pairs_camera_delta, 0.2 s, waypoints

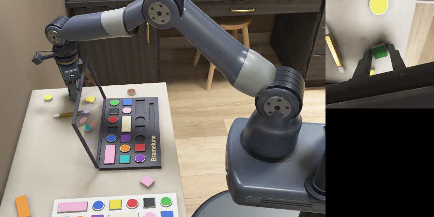R -286 -48 1259, 1 77 64, -39 -59 71, 37. Base. Camera 781, -1 -77 -64

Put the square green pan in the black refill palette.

position x=+0 y=+0 z=+0 grip=-13
